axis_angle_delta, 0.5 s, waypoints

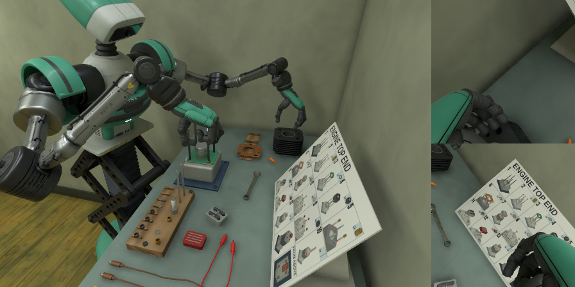R 504 -131 275, 0 -1 -100, 77 64 -1, 11, tips 18 28 107, 17 65 108, 6 43 75, -10 40 66, -22 39 60. L 587 351 164, -20 -5 -98, -96 -17 21, 58, tips 15 -11 124, 21 -83 126, 4 -84 125, -12 -84 122, -27 -86 109. Base. Camera 804 -564 582, -45 75 -49, 86 51 -1

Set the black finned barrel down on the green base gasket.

right position: 0.0 0.0 0.0; gripper: 1.2; thumb: 0.0 0.0 0.0; index: 0.0 0.0 0.0; middle: 0.0 0.0 0.0; ring: 0.0 0.0 0.0; little: 0.0 0.0 0.0
left position: 3.9 8.5 -4.9; rotation: 0.05 0.44 0.89 8.6; gripper: 5.8; thumb: 0.0 0.1 0.0; index: 0.0 0.1 0.0; middle: 0.0 -0.1 0.0; ring: 0.0 0.0 0.0; little: 0.0 0.0 0.0
base: 0.0 0.0 0.0
